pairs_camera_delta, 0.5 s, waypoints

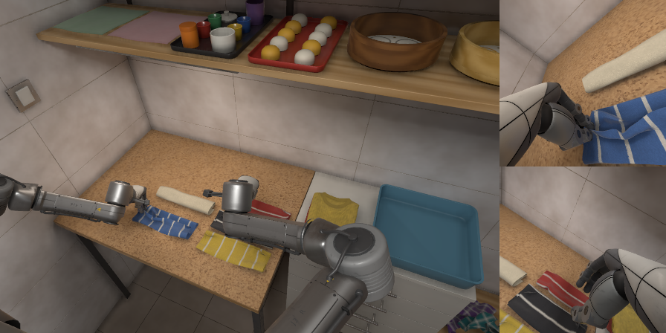R -25 113 1000, -6 61 79, 31 -74 60, 32, tips 15 26 134, 25 75 135, 6 74 135, -11 43 71. L -440 171 1246, -10 75 66, -2 66 -75, 0, tips 17 -42 135, 27 -53 135, 8 -54 136, -11 -46 60. Base. Camera 1806, -5 -72 -69

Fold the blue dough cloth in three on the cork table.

R: position x=+0 y=+0 z=+0 rotation rx=-0.5 ry=+0.2 rz=-0.1 grip=+1 thumb thumb_x=+0 thumb_y=+0 thumb_z=+0 index index_x=+0 index_y=+0 index_z=+0 middle middle_x=+0 middle_y=+1 middle_z=+0 ring ring_x=+0 ring_y=+0 ring_z=-1 | L: position x=+7 y=+9 z=+17 rotation rx=-0.4 ry=-0.3 rz=+1.0 grip=+1 thumb thumb_x=+2 thumb_y=-21 thumb_z=-8 index index_x=-4 index_y=+10 index_z=-4 middle middle_x=-2 middle_y=+10 middle_z=-6 ring ring_x=+0 ring_y=+1 ring_z=+1 | base forward=+0 left=-1 turn_left=+0.0
